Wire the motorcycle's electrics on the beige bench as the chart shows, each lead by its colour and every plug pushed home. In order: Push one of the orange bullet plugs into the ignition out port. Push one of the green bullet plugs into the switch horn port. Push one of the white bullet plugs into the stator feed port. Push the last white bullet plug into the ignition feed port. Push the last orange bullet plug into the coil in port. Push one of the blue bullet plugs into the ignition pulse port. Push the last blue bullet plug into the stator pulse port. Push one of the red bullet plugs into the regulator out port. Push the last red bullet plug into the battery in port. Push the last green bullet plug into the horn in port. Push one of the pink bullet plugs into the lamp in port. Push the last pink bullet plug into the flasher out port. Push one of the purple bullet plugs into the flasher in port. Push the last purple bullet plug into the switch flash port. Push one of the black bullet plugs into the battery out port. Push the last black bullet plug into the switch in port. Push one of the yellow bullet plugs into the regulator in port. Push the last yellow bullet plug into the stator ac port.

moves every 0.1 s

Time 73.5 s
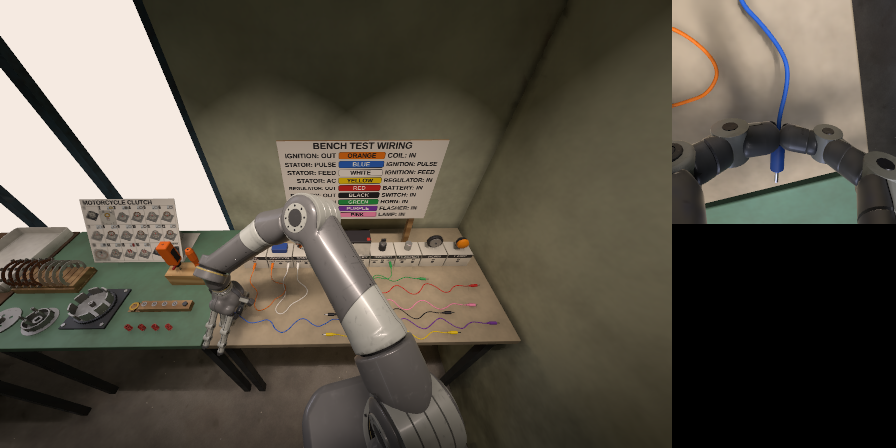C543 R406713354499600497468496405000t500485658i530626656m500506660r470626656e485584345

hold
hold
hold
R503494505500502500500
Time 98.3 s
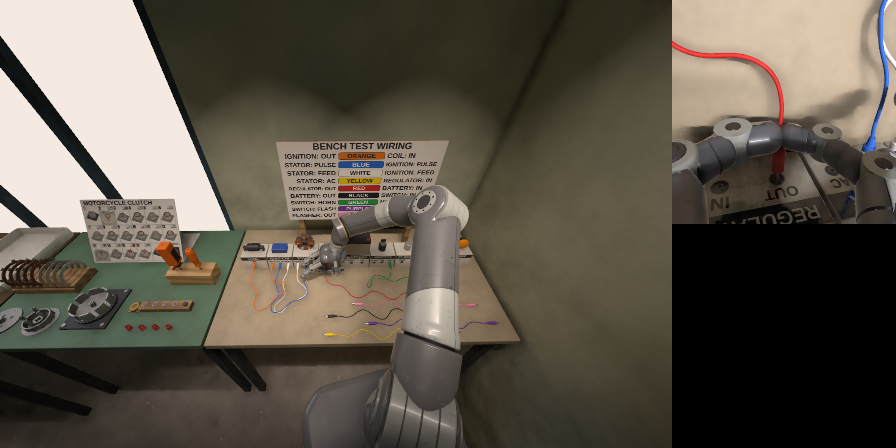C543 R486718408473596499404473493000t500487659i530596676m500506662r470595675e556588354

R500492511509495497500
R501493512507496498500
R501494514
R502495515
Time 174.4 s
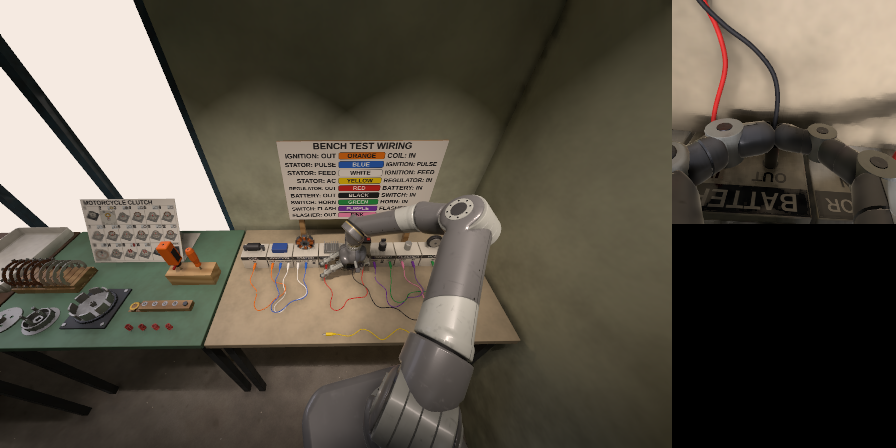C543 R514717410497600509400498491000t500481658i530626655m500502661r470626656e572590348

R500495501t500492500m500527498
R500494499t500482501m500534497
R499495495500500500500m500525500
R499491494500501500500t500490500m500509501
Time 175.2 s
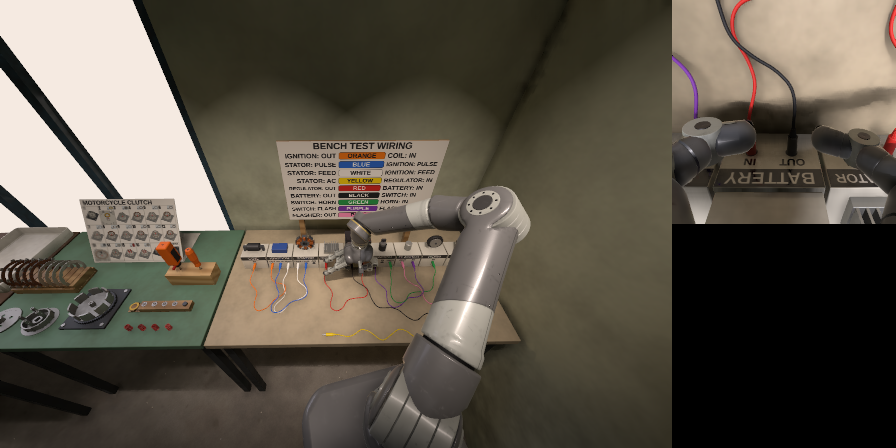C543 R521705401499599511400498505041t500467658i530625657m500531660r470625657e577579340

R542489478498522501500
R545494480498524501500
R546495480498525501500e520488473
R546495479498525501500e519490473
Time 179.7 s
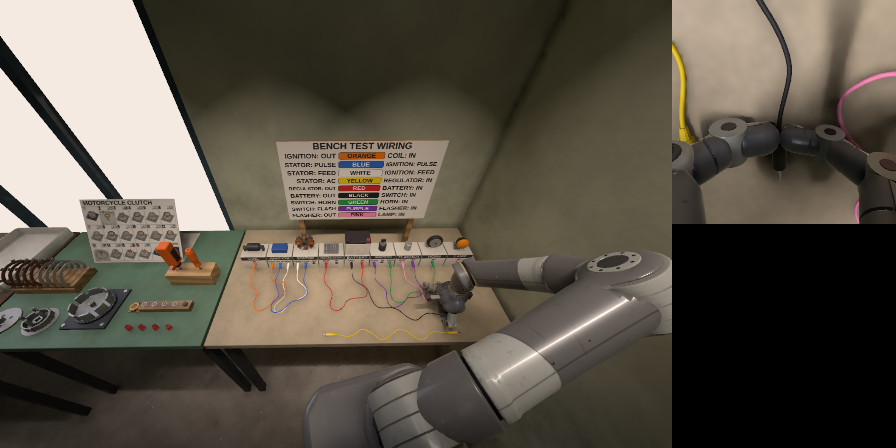C543 R602725362500600503499497600000t500484657i530624658m500507659r470624658e610580298

R500490500t500503499i500497503
R499485501500499500500t500504498i500494504m500495497r500498502
R493477505500495501500t500504498i500497502m500494497r500495504e496489492
R486471511500490501500t500505498i500498501m500493496r500494505e494487494
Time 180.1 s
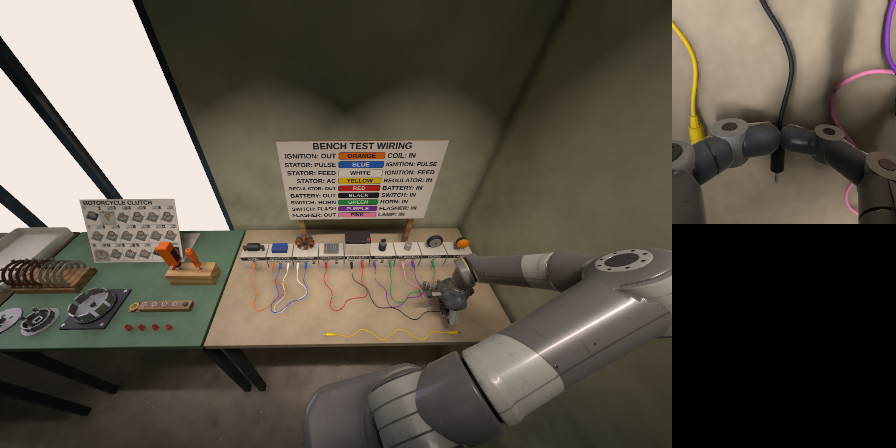C543 R601718363500600503495497600000t500485658i530615665m500506660r470620661e609575296

R477472517500484500500m500492496r500496503e492488503
R470478520499480500500t500506497i500504497m500491495r500497502
R480488513499487501500m500490494r500497502
R494497504500496501500
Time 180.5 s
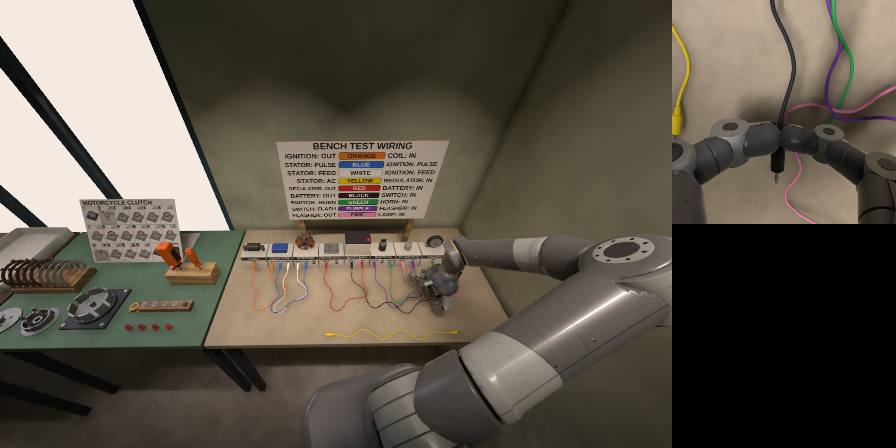C543 R591709370499600503472497596000t500485658i530615665m500506660r470614665e606571298

Rt500507496i500502499m500489493r500496503
hold
Rt500508495i500499500m500487492r500496502
Ri500508493r500508494
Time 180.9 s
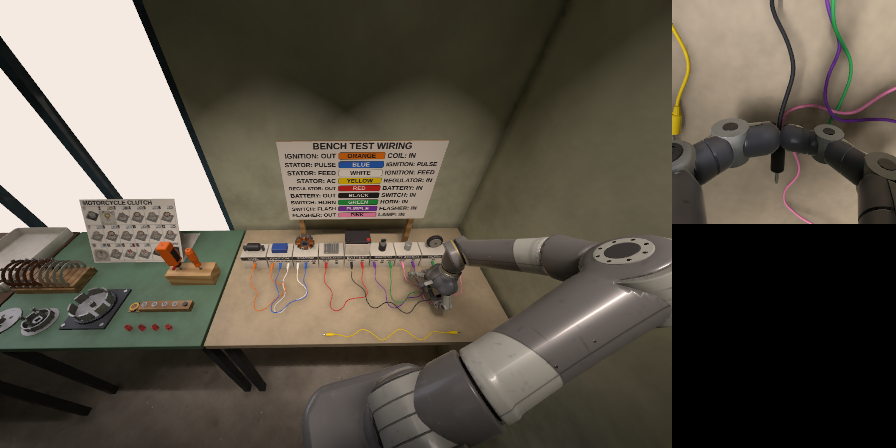C543 R591709370498600503472497596000t500485658i530616664m500506660r470610668e606572298

R500500500i500510491r500514489
Rr500514489
Rr500509492
hold
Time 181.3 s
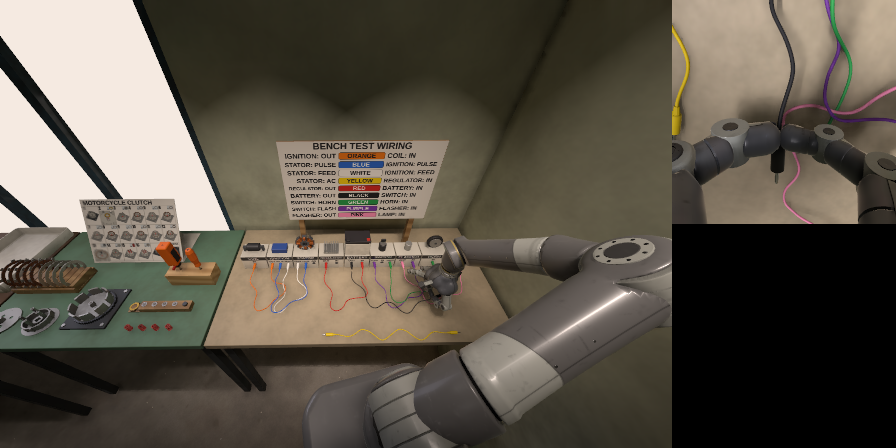C543 R591709370498600503472497596000t500485658i530625656m500506660r470624657e606572298

hold
hold
hold
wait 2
R495494504500498500500
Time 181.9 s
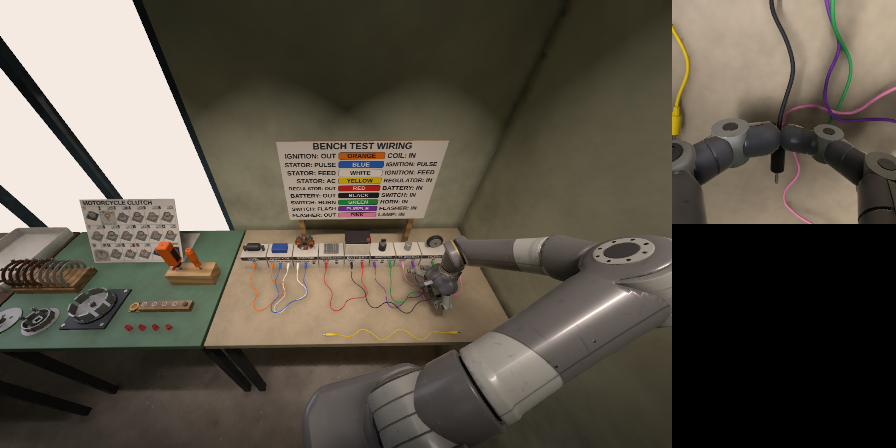C543 R591709370498600503472497596000t500485658i530626655m500506660r470626655e606572298

R489488508500494500500
R479486515499486500500
R469487520499479500500
R465492522499473501500
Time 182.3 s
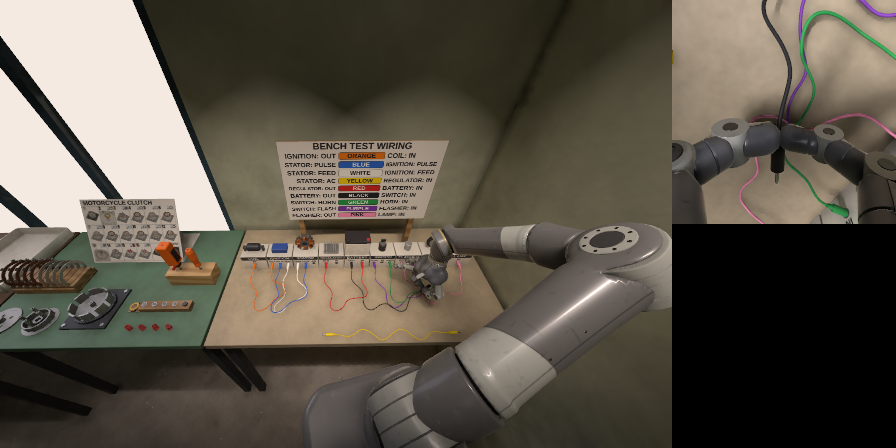C543 R580703377497600501448497585000t500485658i530626655m500506660r470626655e603570302

R465497522499469501500e495510523
R466503521499468501500e495514525
R466508520499468500500e493516528
R466513520499467500500
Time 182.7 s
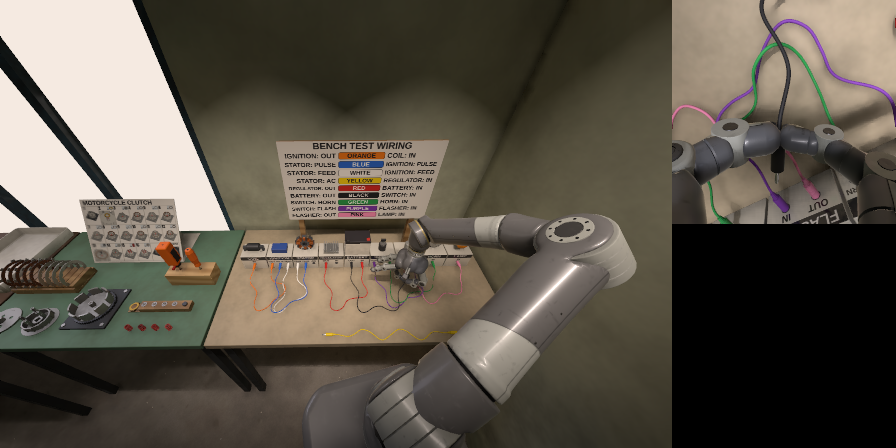C543 R565705387497600498413498549000t500485658i530626655m500506660r470626655e600576314

R468516519499467500500
R472519519500468500500
R474520521500470500500
R481519524500478500500e488524527
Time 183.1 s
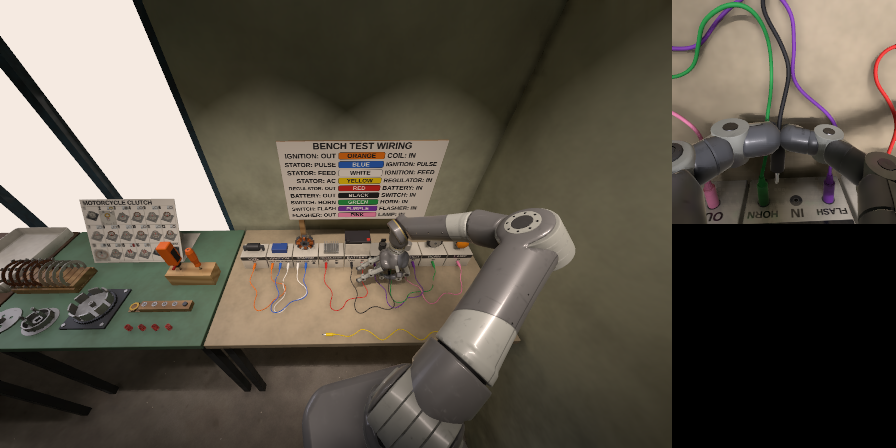C543 R554713395498600495400498508000t500485658i530626655m500506660r470626655e594584329

R489516525500488500500e490523522
R496511520500494500500e492516515
R499506513501496500500
R500503505
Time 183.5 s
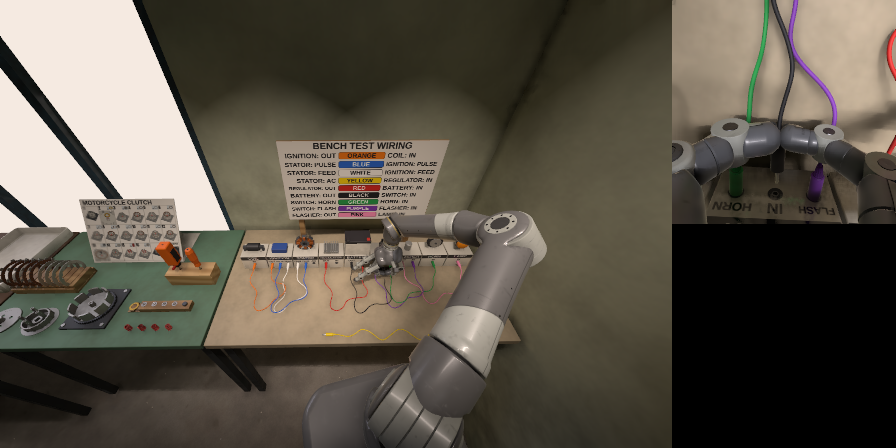C543 R551718404498600495400498494000t500485658i530626655m500506660r470626655e590592336

hold
R500500500
hold
R500499501
R500499504500500503500
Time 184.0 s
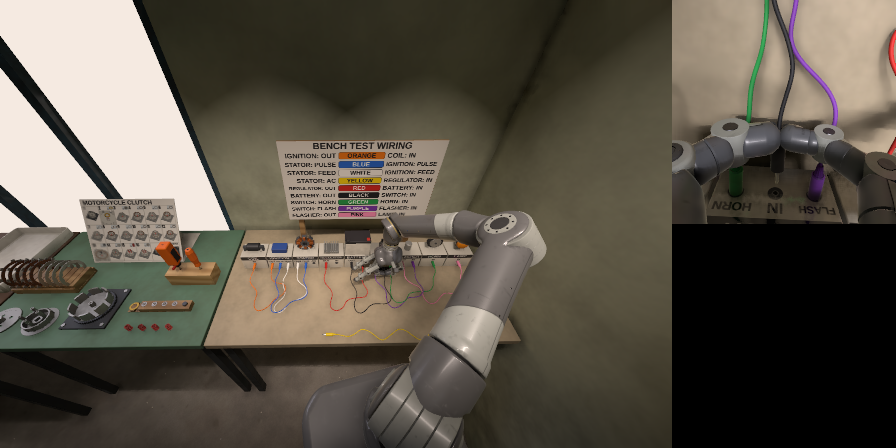C543 R551718404499600495400498494000t500485658i530626655m500506660r470626655e590592336

R500499507500500505500
R500500507500500504500
R500501507
R499502506
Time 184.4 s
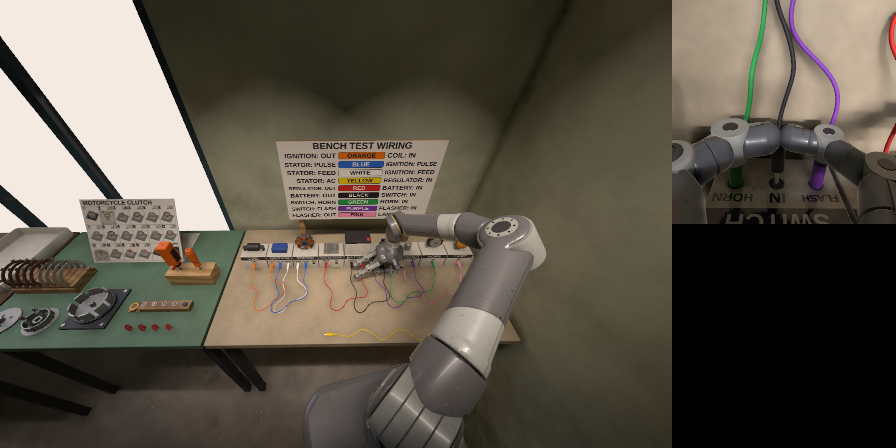C543 R551718407493600495400493494000t500485658i530626655m500506660r470626655e591595336

R499502506
R499498508504498499500
R498494510507497497500
R497492511507497497500
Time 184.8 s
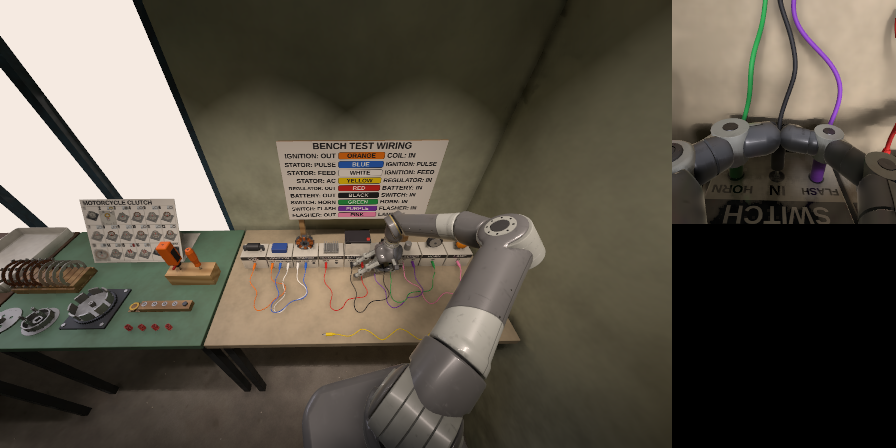C543 R550718409495600498400495493000t500485658i530626655m500506660r470626655e590594337

R497493510506497498500
R499495510
R499496512
R499496514
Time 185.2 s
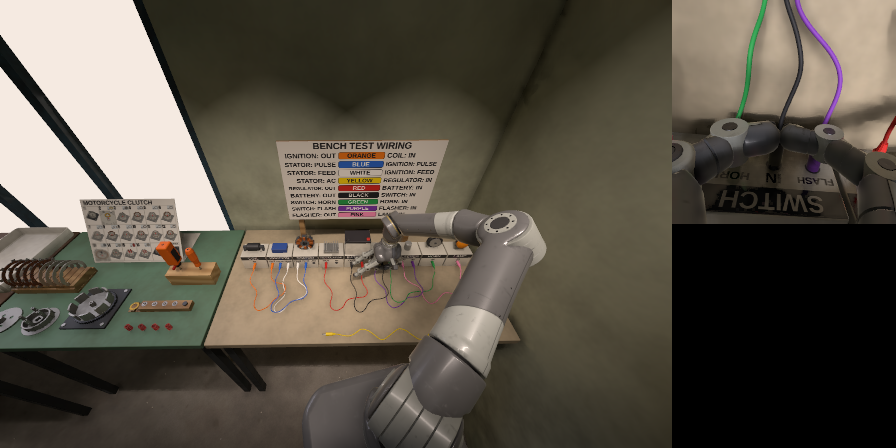C543 R550717411497600503400498491000t500485659i530626655m500507660r470626655e590592337

R499496515
hold
hold
R499496506t500496499i500499501m500512499r500499502e502499498
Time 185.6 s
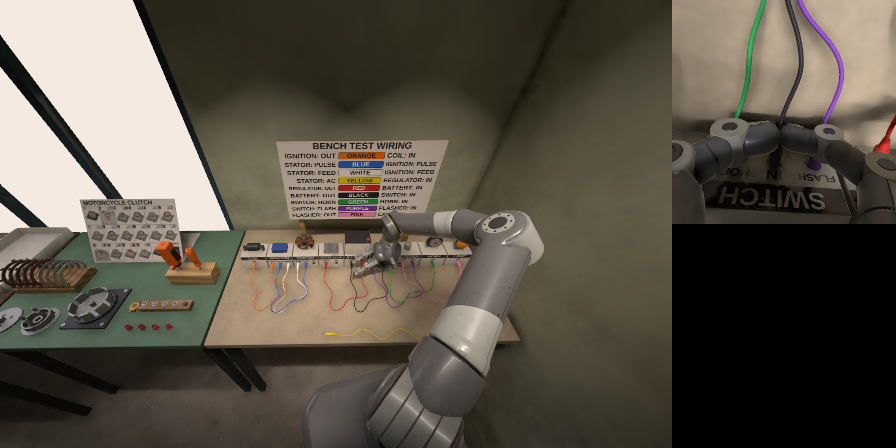C543 R550717412497600503400498491000t500485659i530626655m500506660r470626655e589592337

R499496501t500486499m500523499e504497495
R499495500t500478498m500532498
R500493499t500477499m500519501
R501490495500502500500t500489500m500506501
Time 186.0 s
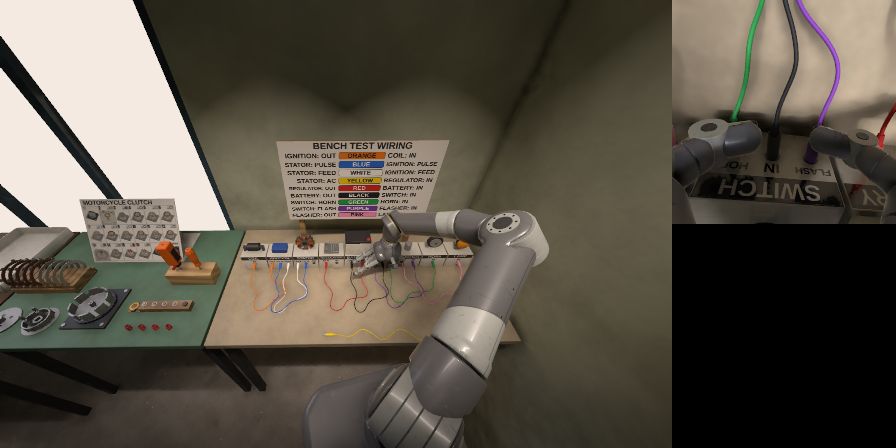C543 R550715411497600505400498490042t500467657i530625656m500533659r470624658e591591335

R503484489500504500500t500499500
R510478477500509500500t500504501
R518476467499515500500e514473470
R526482462499521500500m500499500e517476465
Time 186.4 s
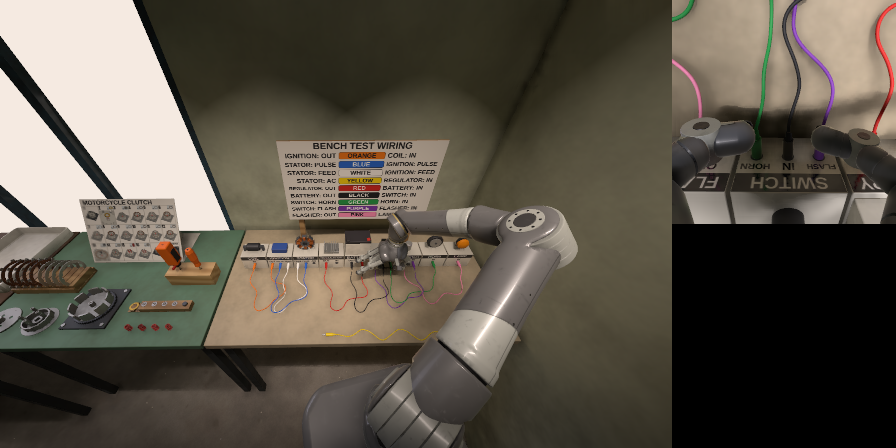C543 R553707404498600505400498501042t500466657i530625656m500531660r470624658e594581326

R531491461499525501500t500501500
R532495461498527501500
R533497461498527501500
R534499460499527501500e512486464
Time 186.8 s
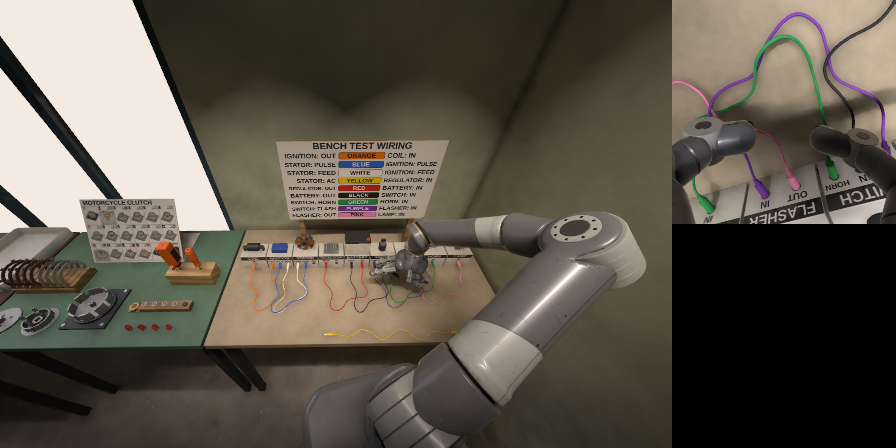C543 R568703384499600505410497544040t500467658i530625656m500531660r470624658e600572310

R534500460499528501500e511489464
R534502461499528501500e509490466
R533504461499527501500
R533505461499527501500
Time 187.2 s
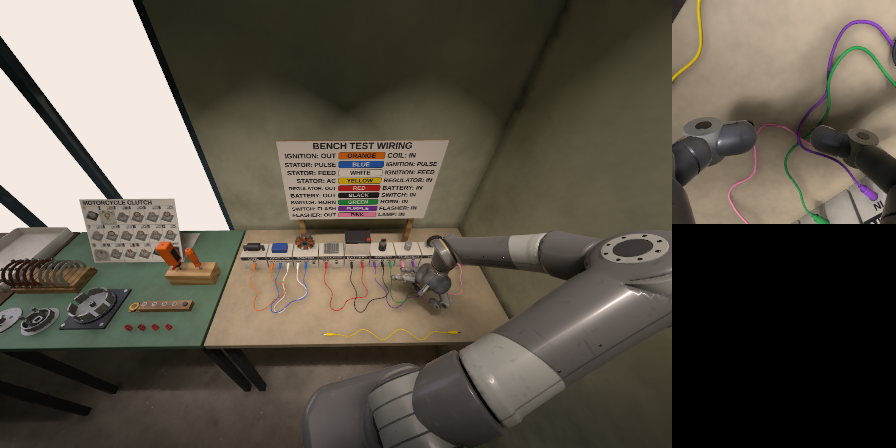C543 R583704366500600504438496578040t500467658i530625656m500531660r470624658e604567294

R534506462499527501500
R532511462499525501500e507500472
R530517465499521501500
R523523472499515501500
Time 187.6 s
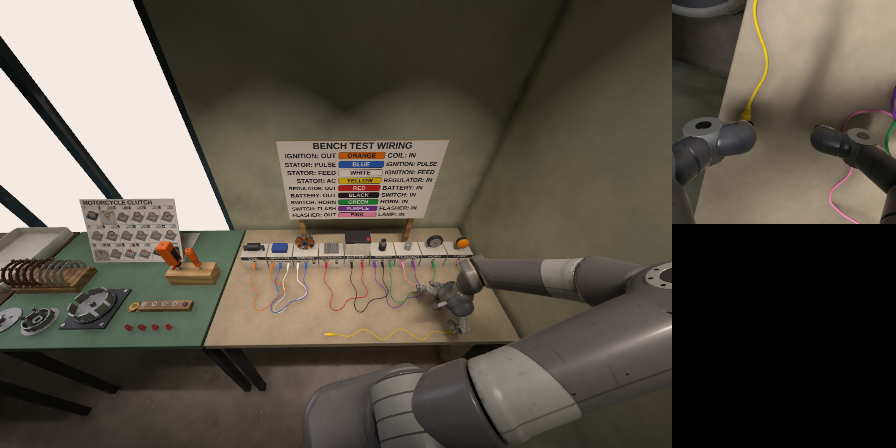C543 R598709349499600504472496596040t500467658i530625656m500531660r470624658e607566282

R515526481500509500500
R508521489500505500500
R505513494500502499500
R502506497500501499500
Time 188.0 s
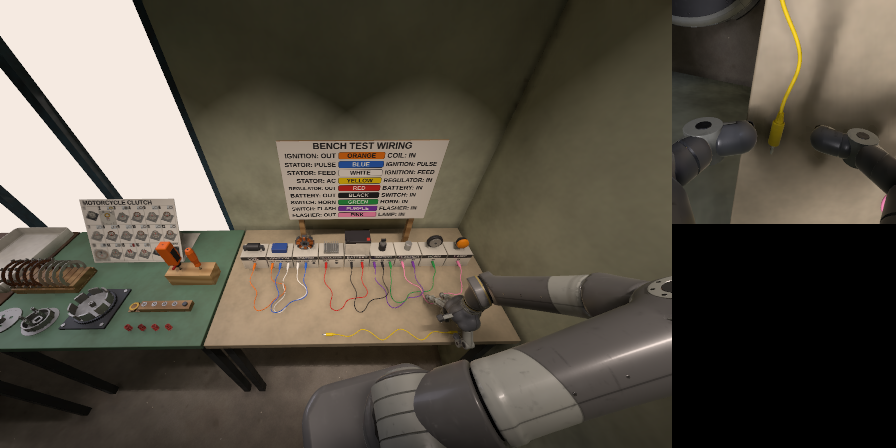C543 R603718343499600504482496598040t500467658i530625656m500531660r470624658e610570281

hold
hold
hold
R500506501t500504500m500496500
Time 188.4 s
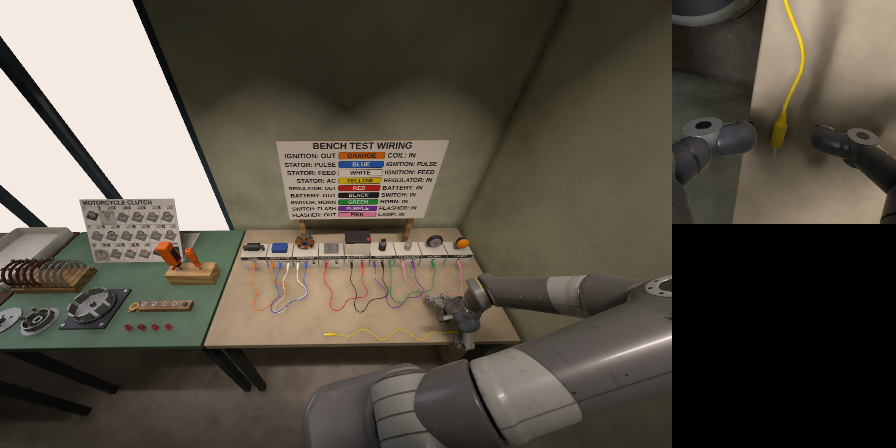C543 R603718343499600504482496598040t500467658i530625656m500531660r470624658e610570281

R500513501t500505500m500495500e506512505
R499515501t500505500m500495500
R500512500t500504500m500495500
R500507500t500503500m500495500
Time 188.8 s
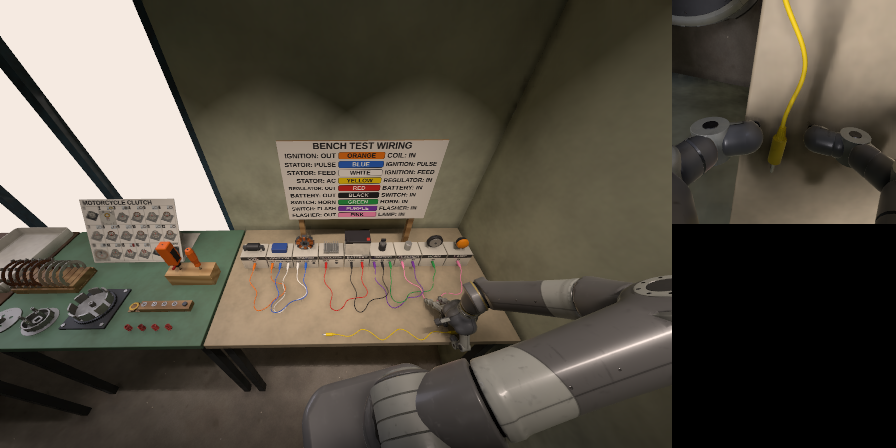C543 R603725343499600504482496598029t500472658i530625656m500524660r470624658e612575284

R500504500t500503500m500495500
R500502500t500503500m500495500
Rt500504500m500495500
Rm500495500
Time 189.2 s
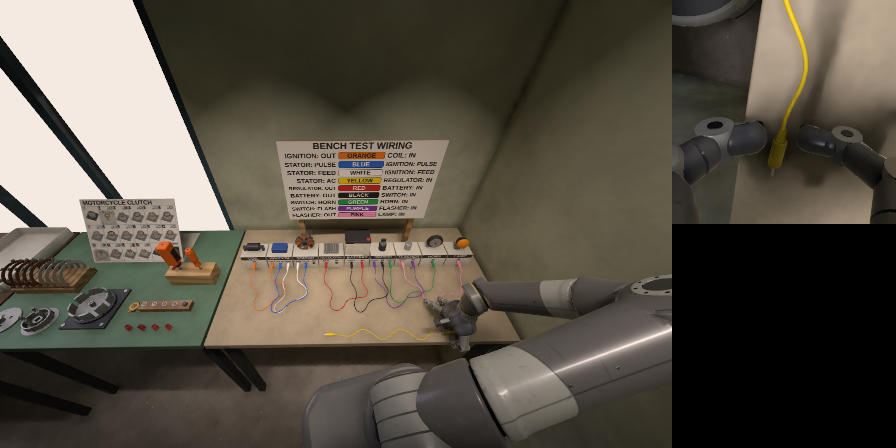C543 R603725343500600504482496598021t500475658i530625656m500519660r470624658e612576285

Rt500504500m500495500
Rt500504500m500495500
Rt500504500m500495500
Rt500504500m500495500
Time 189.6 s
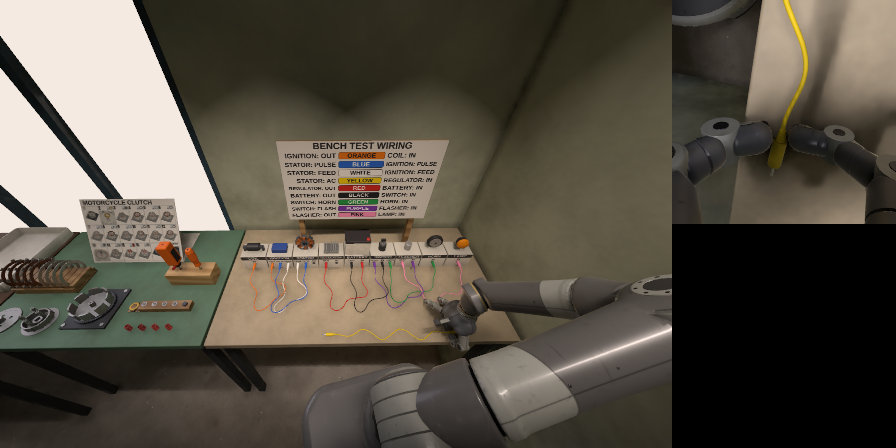C543 R603725343500600504482496598011t500479658i530625656m500513660r470624658e612576285

Rt500505499m500495500
Rt500505499m500495500
Rt500505500m500496500
Rt500504500
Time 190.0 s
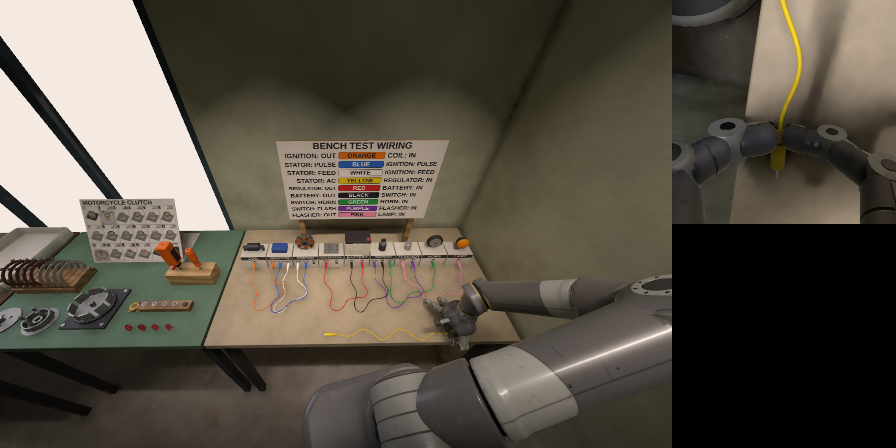C543 R603725344500600504482496598001t500484658i530625656m500508660r470624658e612576285

Rt500501499i500499501m500496498r500501499
Rt500501498i500497503m500495496r500499501
R500498500t500503498i500496504m500493496r500498502
R500495500i500495504m500495498r500498502
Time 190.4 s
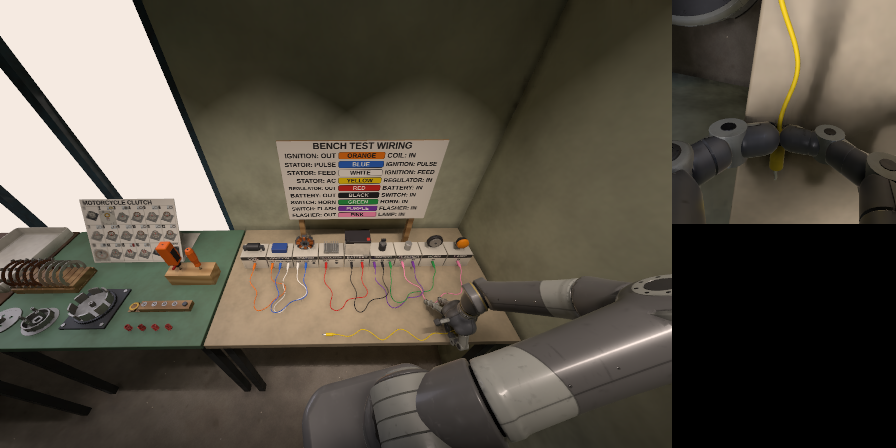C543 R603725343500600504482496598000t500484657i530622659m500507659r470622659e612575284

R500491500i500494505r500498502
R498486501i500495504m500494497r500498502
R491479505499497500500t500504498i500496503m500493496r500498502
R482473510499493500500t500505498i500496503m500492496r500498502e491484499
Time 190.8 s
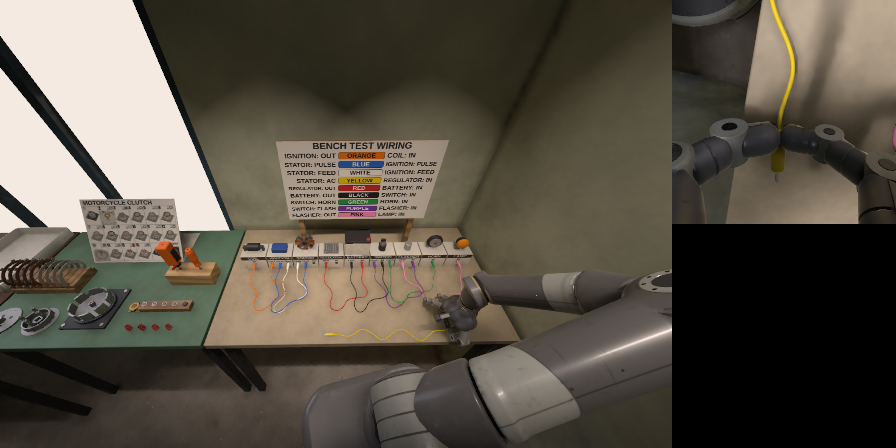C543 R600717345500600503478497598000t500485657i530616664m500506660r470620661e609571283

R472470515499490500500
R465471518499488501500t500506497i500497502m500491495r500498501
R461479520498482501500i500497502m500490494r500499501
R460486521498477500500
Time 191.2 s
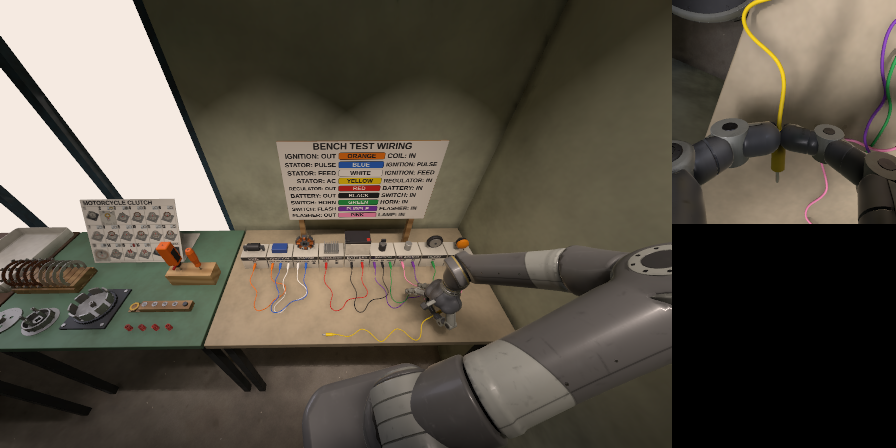C543 R584706353499600501456499590000t500485658i530613666m500506660r470615665e604564288

R459491521498475500500t500507496i500497502m500488493r500501499e491501526
R459493520498475499500e492504528
R459495520498475499500t500508496i500497502m500487492
R458495521498475500500t500509495m500486491r500497502
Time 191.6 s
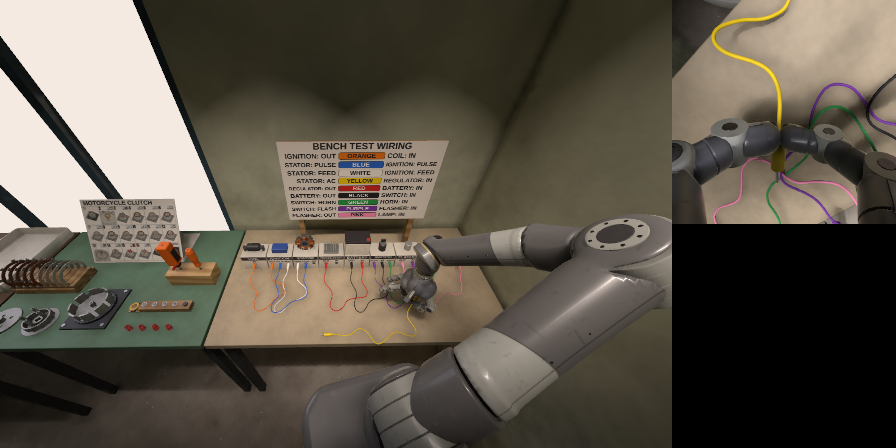C543 R565703362501600498424502565000t500485658i530610668m500506660r470616664e599564300

R458495521498475500500i500497502r500496503
R458496520498476500500t500510495m500485490r500495503
R457499520498477500500t500510494i500497502m500484489r500496503e484510534
R457501521499479499500i500497502m500483489r500496502e483512534
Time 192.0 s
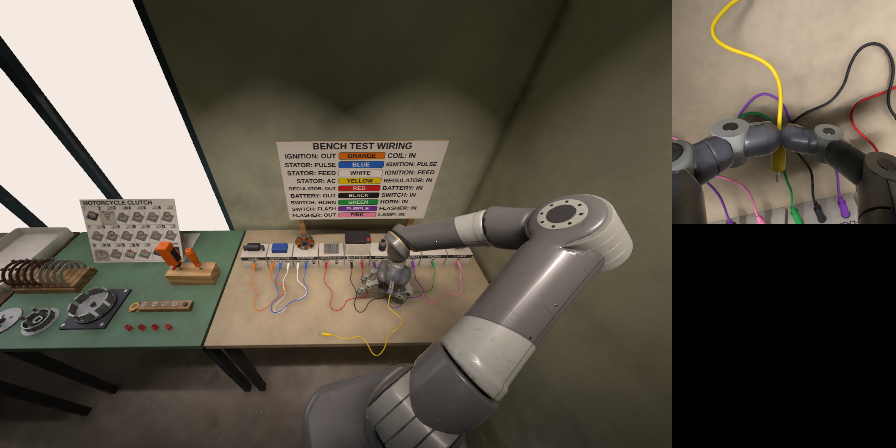C543 R549702371502600495407504537000t500485658i530608670m500506660r470611668e592567316

R455505522499484499500t500511493m500482488r500495503e479514537
R453509522500488500500i500497501r500496502e475516539
R452512523500489500500i500497501m500481487r500495503e473518539
R453512523500489499500e470520537
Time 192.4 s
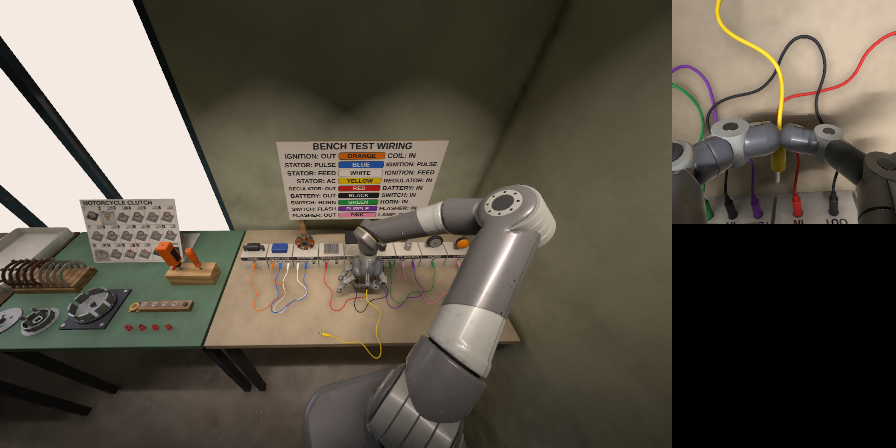C543 R525706382505600494401506514000t500485658i530603672m500506660r470605671e581574333

R453513522500489499500t500512493i500498501m500480486r500496502e468520534
R453513522500489500500e467521532
R455514524500490500500t500513492i500498502m500479485r500497501e466521529
R460515526501491500500t500514491i500497502m500478484r500497501e466523526
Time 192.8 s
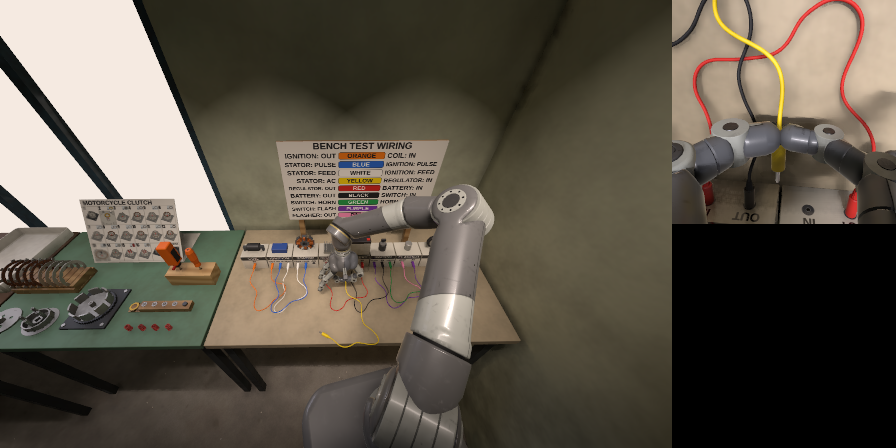C543 R507712391507600494400507499000t500485658i530602672m500506661r470602673e566584348

R472514527501494500500e474522520
R486513525i500497501m500477483r500498501e483520514
R495510519t500515490i500497501m500476482r500498501e491514508
R499506512e496508504
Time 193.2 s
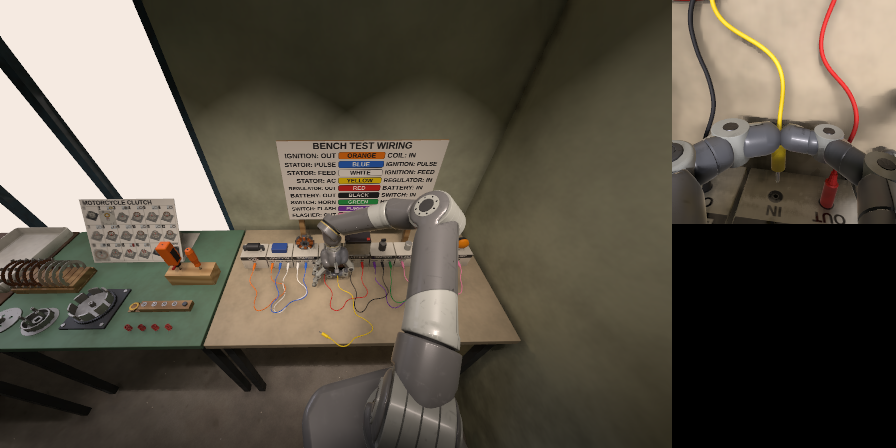C543 R499718402507600494400507494000t500486658i530598674m500506660r470599674e557592355

R500502506t500516490i500498501m500475481r500497502e499502501
Re500500500
Ri500498501r500497502
hold
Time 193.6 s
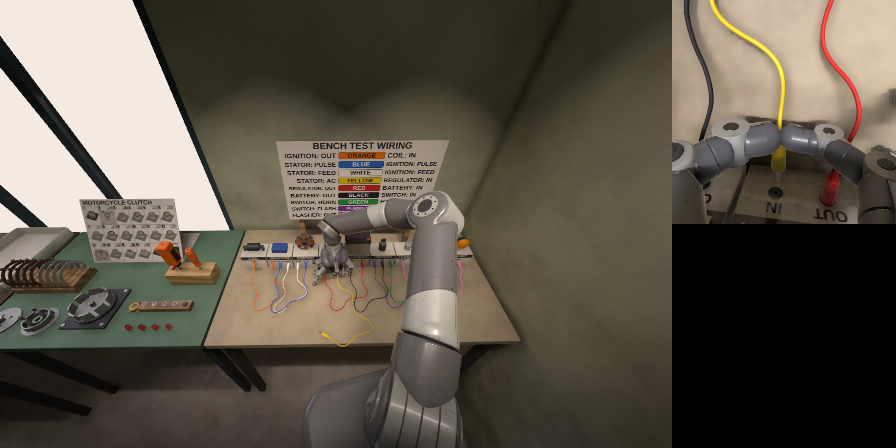C543 R499718403507600495400507494000t500486658i530596675m500507661r470596676e557593355

hold
R502499504500498500500
R503499508500497500500
R502500508500498500500
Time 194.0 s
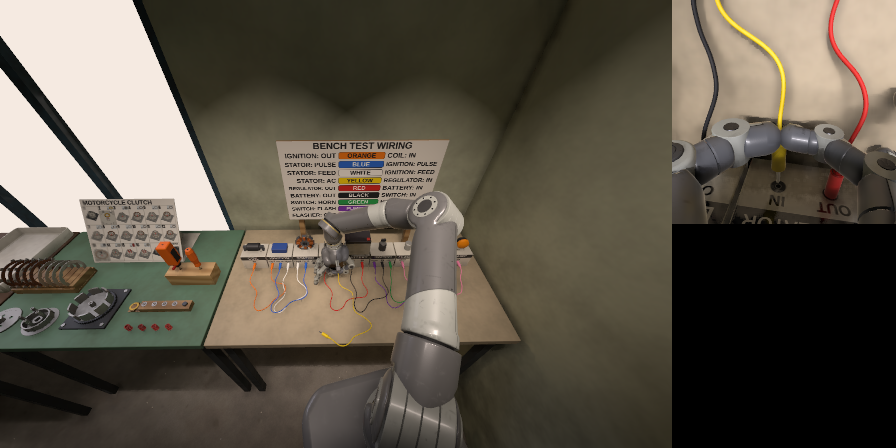C543 R500718406507600495401507491000t500486658i530596676m500507661r470595676e557593355

R500502506
R499502506
R499502506
R499498506503497500500
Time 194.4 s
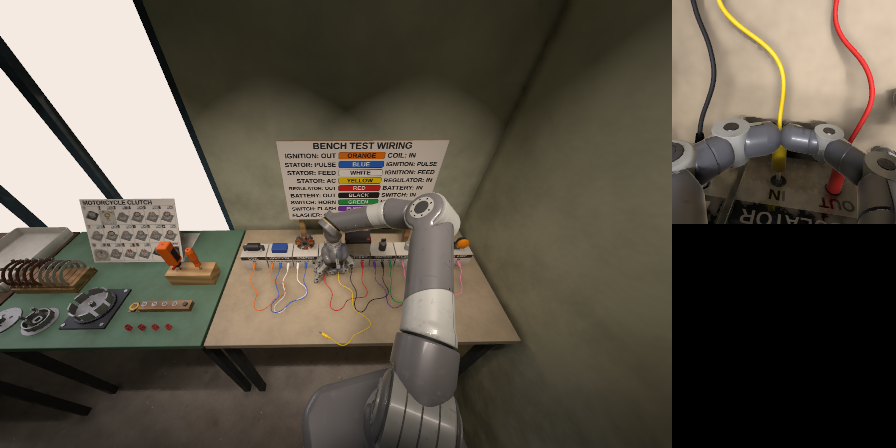C543 R500719408507600495401507491000t500486658i530596676m500507661r470595676e556595356

R498493506507495501500
R497491508507495501500
R497492509506495501500
R498494510t500517488i500499501m500473480e503499499
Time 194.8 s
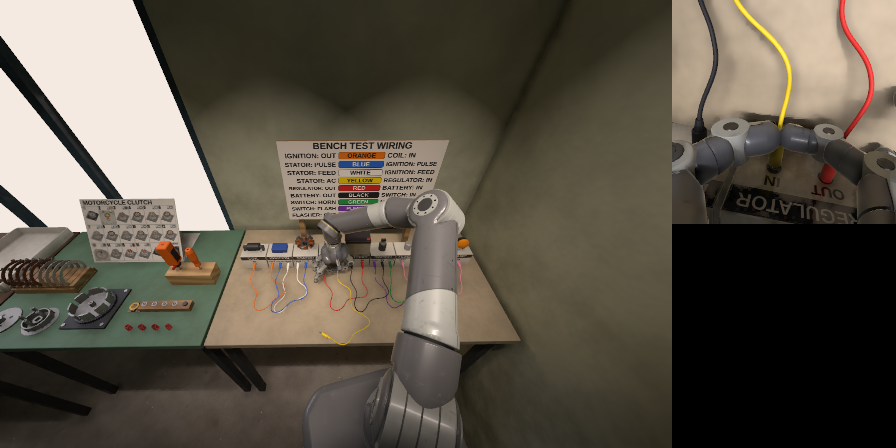C543 R499717409506600503402507484000t500485659i530596676m500506661r470595676e557592355

R499495512503499500500
R500496514
R500496515
hold
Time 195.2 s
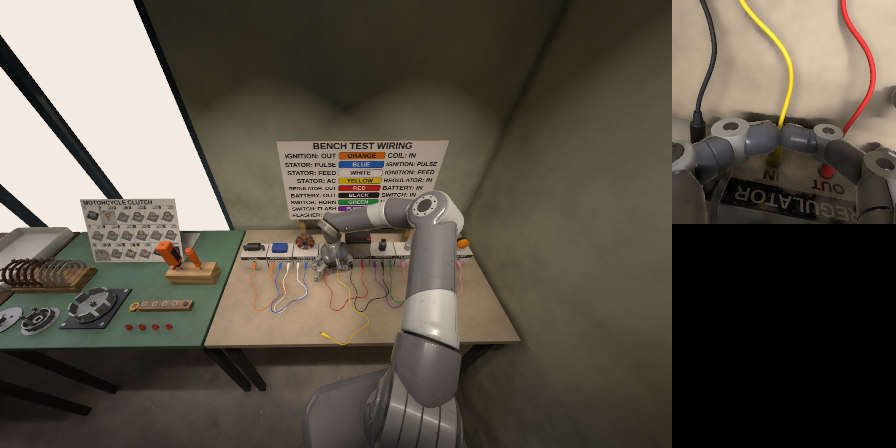C543 R499717411506600504402507484000t500485659i530595676m500506661r470595676e557593356

hold
R501496506t500515490i500503498m500477483r500503499
R501496501t500503494i500514492m500495492r500514492
R501496500t500489498i500522487m500516498r500523486
